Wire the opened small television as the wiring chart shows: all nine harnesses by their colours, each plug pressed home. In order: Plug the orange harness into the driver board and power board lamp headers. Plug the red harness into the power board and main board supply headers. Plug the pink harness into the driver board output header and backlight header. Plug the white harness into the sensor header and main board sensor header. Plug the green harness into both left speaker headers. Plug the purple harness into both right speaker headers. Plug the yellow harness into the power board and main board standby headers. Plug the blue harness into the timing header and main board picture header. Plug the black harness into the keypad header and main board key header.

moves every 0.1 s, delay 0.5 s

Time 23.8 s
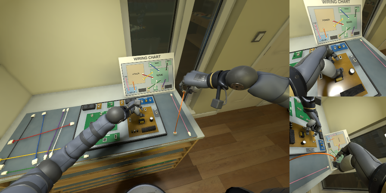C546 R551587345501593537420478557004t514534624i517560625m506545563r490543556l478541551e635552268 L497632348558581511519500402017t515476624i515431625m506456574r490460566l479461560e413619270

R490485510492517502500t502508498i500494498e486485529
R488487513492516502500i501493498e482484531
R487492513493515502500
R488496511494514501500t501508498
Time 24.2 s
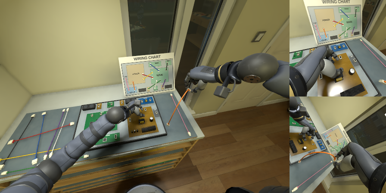C546 R551577340501598522441483579004t515534624i516560625m506545563r490543556l478541551e633549272 L497632348558581511519500402017t515476624i515431625m506456574r490460566l479461560e414619270

R490499509495512501500
R491500508495509501500
R492502506496507501500
R493503505498506500500
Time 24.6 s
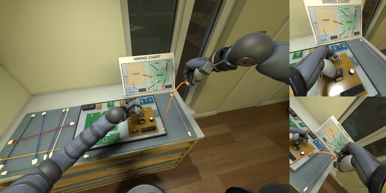C546 R546572344501599511460491591004t516534624i515561625m506545563r490543556l478541551e626543284 L498632348558581511519500402017t515476624i515431625m506456574r490460566l479461560e414619270

R495505503499505500500
R496506501499503500500
R497506500
R498505499
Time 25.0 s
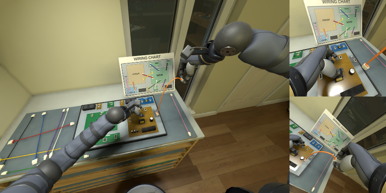C546 R542571347501600502475498597004t516534624i515561625m506545563r490543556l478541551e620540292 L498632348558581511519500402017t515476624i515431625m506456574r490460566l479461560e414619270

hold
hold
R500500500500500501500
hold
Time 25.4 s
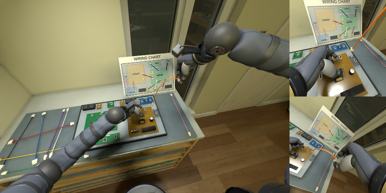C546 R540574349501600500482500598004t516534624i515561625m506545563r490543556l478541551e618540295 L498632348558581511519500402017t515476624i515431625m506456574r490460566l479461560e414619270

hold
hold
hold
hold
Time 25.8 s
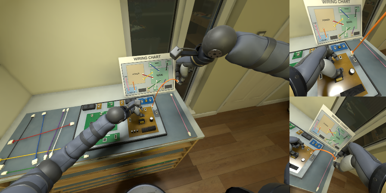C546 R540575348501600500481500598004t516534624i515561625m506545563r490543556l478541551e618541295 L498632348558581511519500402017t515476624i515431625m506456574r490460566l479461560e414619270

hold
Rt500508498
hold
hold
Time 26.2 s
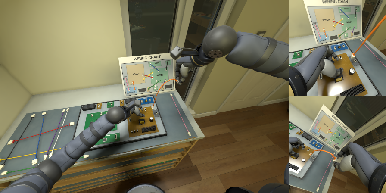C546 R540575348500600500481500598004t516534624i515561625m506545563r490543556l478541551e619541294 L497632348558581511519500402017t515476624i515431625m506456574r490460566l479461560e414619270

hold
hold
hold
hold
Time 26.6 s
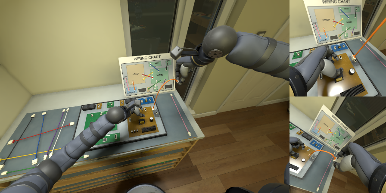C546 R540575348500600500481500598004t515534624i515561625m506545563r490543556l478541551e619541294 L497632348558581511519500402017t515476624i515431625m506456574r490460566l479461560e414619270

hold
hold
hold
hold
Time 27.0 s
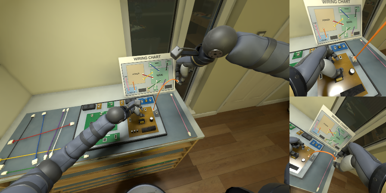C546 R540575348500600500481500598004t515534624i515561625m506545563r490543556l478541551e619541294 L498632348558581511519500402017t515476624i515431625m506456574r490460566l479461560e414619270

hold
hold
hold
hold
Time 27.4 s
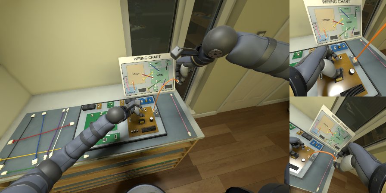C546 R540575348500600500481500598004t515534624i515561625m506545563r490543556l478541551e619541294 L498632348558581511519500402017t515476624i515431625m506456574r490460566l479461560e414619270

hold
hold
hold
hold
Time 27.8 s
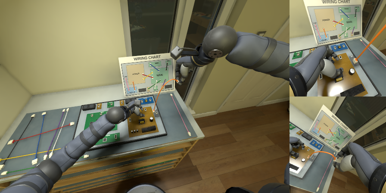C546 R540575348500600500481500598004t515534624i515561625m506545563r490543556l478541551e619541294 L498632348558581511519500402017t515476624i515431625m506456574r490460566l479461560e414619270

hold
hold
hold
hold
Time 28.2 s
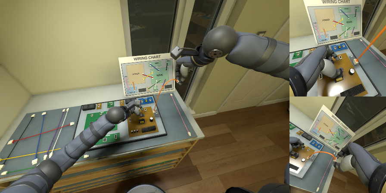C546 R540575348500600500481500598004t515534624i515561625m506545563r490543556l478541551e619541294 L498632348558581511519500402017t515476624i515431625m506456574r490460566l479461560e414619270

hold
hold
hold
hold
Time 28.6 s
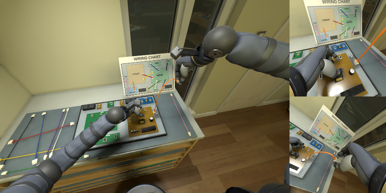C546 R540575348500600500481500598004t515534624i515561625m506545563r490543556l478541551e619541294 L498632348558581511519500402017t515476624i515431625m506456574r490460566l479461560e414619270

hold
R500499501500499500500
R499499501500498500500
R497499502500496500500
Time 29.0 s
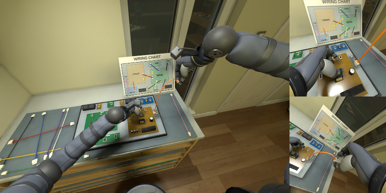C546 R540575348500600500481500598004t515534624i515561625m506545563r490543556l478541551e619541294 L498632348558581511519500402017t515476624i515431625m506456574r490460566l479461560e414619270

R495498504500493500500
R494497506500490500500
R492497508500489500500
R490496509500487500500
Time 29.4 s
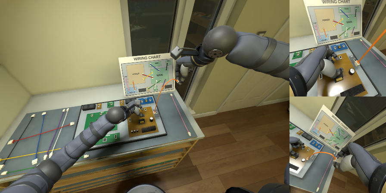C546 R539575349500600500480500598004t515534624i515561625m506545563r490543556l478541551e619541294 L498632348558581511519500402017t515476624i515431625m506456574r490460566l479461560e414619270

R489496510500484500500
R489496511500482500500
R488495512500481500500t500509497i502491498
R487494512500481501500e490497509
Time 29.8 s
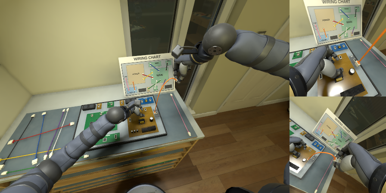C546 R537574351500600500469500595004t515534624i515561625m506545563r490543556l478541551e618541296 L498632348558581511519500402017t515476624i515431625m506456574r490460566l479461560e414619270

R487495512500481501500t500511497i501489497e490498509
R487495512501481500500t501512496i501487496
R487495512501481500500t502514495i502485495
R488495512500481500500t503516494i503484494
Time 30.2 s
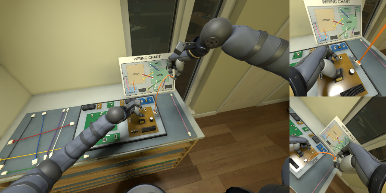C546 R533572355501600500447501585004t515534624i515561625m506545563r490543556l478541551e614542299 L498632348558581511519500402017t515476624i515431625m506456574r490460566l479461560e414619270

R488495512500481500500t503517494i503482493
R487495512500481500500
R487495512500481501500
R488495511500482501500
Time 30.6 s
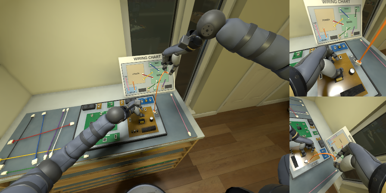C546 R527570361501600500425500566004t514534624i515561626m506545563r490543556l478541551e609542304 L498632348558581511519500402017t515476624i515431625m506456574r490460566l479461560e414619270

R489495511500483500500
R490496509501485499500
R491497508501487500500t502516495i502485495
R493497506500490500500t502514495i502487495
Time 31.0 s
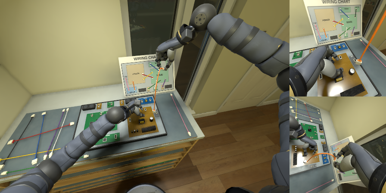C546 R521567366500600500409500542003t514534624i515561625m506545563r490543556l478541551e601543310 L497632348558581511519500402017t515476624i515431625m506456574r490460566l479461560e414619270

R496498505500493500500t501508498i501492498
R497498503500495500500t502507498i501493498
R498499501500497500500
hold
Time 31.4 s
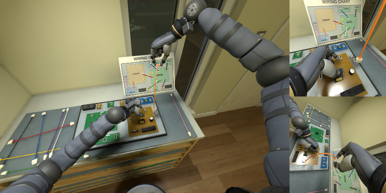C546 R516565371500600501401500516003t514534624i515561625m506545563r490543556l478541551e591543316 L498632348558581511519500402017t515476624i515431625m506456574r490460566l479461560e414619270

R500500500
hold
hold
hold
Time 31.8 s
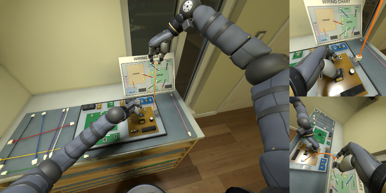C546 R515565372500600500400500508004t515534624i515561625m506545563r490543556l478541551e587543317 L498632348558581511519500402017t515476624i515431625m506456574r490460566l479461560e414619270

hold
hold
hold
hold
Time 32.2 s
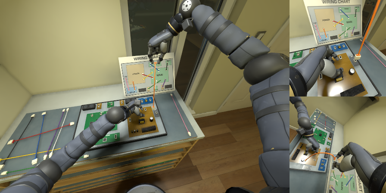C546 R515565373500600500400500508004t515534624i515561625m506545563r490543556l478541551e587543317 L498632348558581511519500402017t515476624i515431625m506456574r490460566l479461560e414619270

hold
hold
hold
R501499500
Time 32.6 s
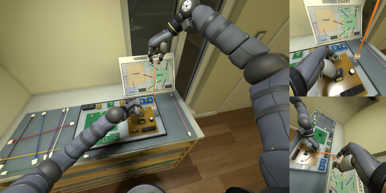C546 R515565373500600500400500508004t515534624i515561625m506545563r490543556l478541551e587543317 L498632348558581511519500402017t515476624i515431625m506456574r490460566l479461560e414619270

R502499499500502500500
R503500497500505500500
R504500496500507500500e511496495
R505500495500509500500
R506499494500511500500
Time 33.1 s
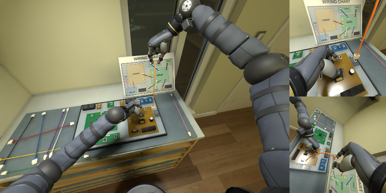C546 R515565373500600500400500508004t515534624i515561625m506545563r490543556l478541551e587543317 L498632348558581511519500402017t515476624i515431625m506456574r490460566l479461560e414619270

R508499492500513500500
R510499491500516500500
R510500491500518500500
R511500490500519500500t500508498i501491497 L500500500500499501500
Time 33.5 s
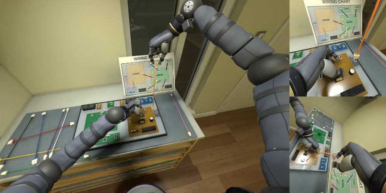C546 R516565371500600500401500516004t515534624i515561625m506545563r490543556l478541551e591542315 L498632348558581511519500402017t515476624i515431625m506456574r490460566l479461560e414619270

R511499490500519500500t500510497i502489496 L500500500
R511499490500519500500t501512496i502487496 L500500499500500500500
R511500490500519500500t502515495i503486495e515492487
R511500490500519500500t502516495i502485495 L500500500
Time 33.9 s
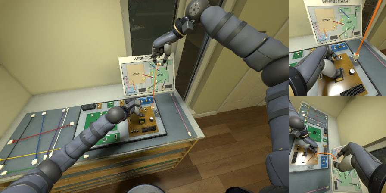C546 R520565368500600500408500540004t515534624i515561625m506545563r490543556l478541551e600541311 L498632348558581511519500402017t515476624i515431625m506456574r490460566l479461560e414619270

R511500490500519500500t502518494i502482493
R511500490500519500500
R511499490500519500500i503483494
R511499490500519500500t503517494
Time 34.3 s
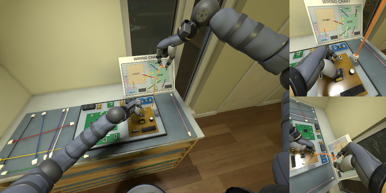C546 R525565363500600500424500565004t514534624i516561625m506545563r490543556l478541551e607539305 L497632348557581511519500402017t515476624i515431625m506456574r490460566l479461560e414619270

R510500490500518500500
R509500491500517500500
R508500492499515499500t502514495i502485495
R507500494499512499500t502513496i502487496
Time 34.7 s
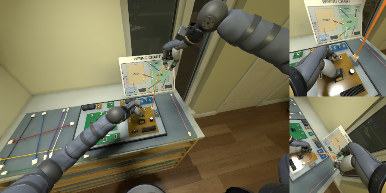C546 R530565359500600501445500584003t514534624i515561625m506545563r490543556l478541551e612537301 L498632348557581511519500402017t515476624i515431625m506456574r490460566l479461560e414619270

R505500495500510500500t501507498i501492498e501494497
R505499496500508500500
R503499497500505500500
R501500498500503500500
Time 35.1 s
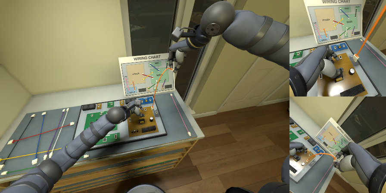C546 R534565356500600501466499594003t514534624i516561625m506545563r490543556l478541551e613536299 L498632348558581511519500402017t515476624i515431625m506456574r490460566l479461560e414619270

hold
R500500500
hold
hold
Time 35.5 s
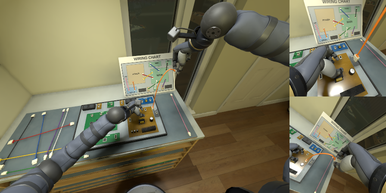C546 R536565354500600500480500598004t514534624i515561626m506545563r490543556l478541551e614534297 L498632348558581511519500402017t515476624i515431625m506456574r490460566l479461560e414619270

hold
hold
hold
L502496500499500502500
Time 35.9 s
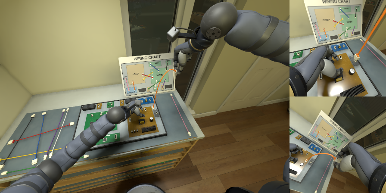C546 R537565353501600500481500598004t514534624i515561626m506545563r490543556l478541551e614534297 L498632348557581511519500402017t515476624i515431625m506456574r490460566l479461560e414619270

L505491500498500506500
L511484499498499511500
R501500500 L515479499497499514500
L517476499497499516500
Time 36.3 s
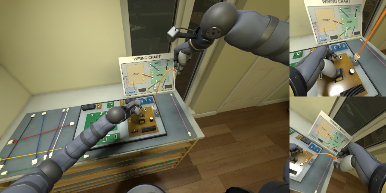C546 R537565353501600500481500598004t514534624i515561626m506545563r490543556l478541551e614534298 L498632348557581511519500402017t515476624i515431625m506456574r490460566l479461560e414619270

L516477499496499516500
L511482499497499513500
L507488499498500508500
L503494499499500504500
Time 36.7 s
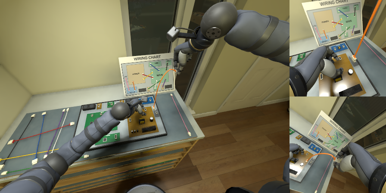C546 R537565353501600500481500598004t514534624i515561626m506545563r490543556l478541551e614534298 L501626347545589509520500402017t515476624i515431625m506456574r490460566l479461560e421616279

hold
L500500500
hold
L502501500
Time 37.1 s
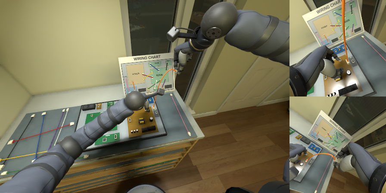C546 R537565353501600500481500598004t514534624i515561626m506545563r490543556l478541551e614534297 L505619347528596506522499402017t515476624i515431625m506456574r490460566l479461560e431609289

L508503502502500500500
L514505503503500500500
L516506503
Rt502507498 L515507503t500496500i500503500
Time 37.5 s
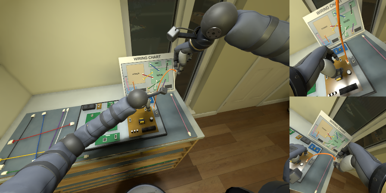C546 R537565353501600500481500598004t514534624i515561626m506545563r490543556l478541551e614534297 L506618347527596505522499402017t515476624i515431625m506456574r490460566l479461560e432608290

L510505502i500504500
L504502501t500496500
Lt500496500i500504500
Li500504500
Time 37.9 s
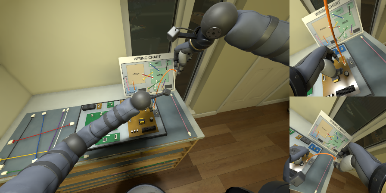C546 R537565353501600500481500598004t514534624i515561626m506545563r490543556l478541551e614534297 L511620348527596508522502402017t515476624i515431625m506456574r490460566l479461560e436609290

Lt499497500i500504500
L500500500t499497500i500504500
Lt500497500i501504500
Lt500499500i500503500
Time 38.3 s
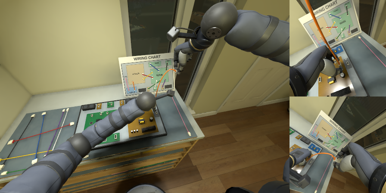C546 R537565353501600500481500598004t515534624i515561625m506545563r490543556l478541551e614534297 L513622349527596508522502402011t515471624i515435625m506457574r490460566l479461560e438609290

Lt501497499i501504499
Lt501492497i501507497m500500497r500500498l500500498
Lt501489496i501510496r500500497l501500497
Lt501489497i501509497m500500497r500500497
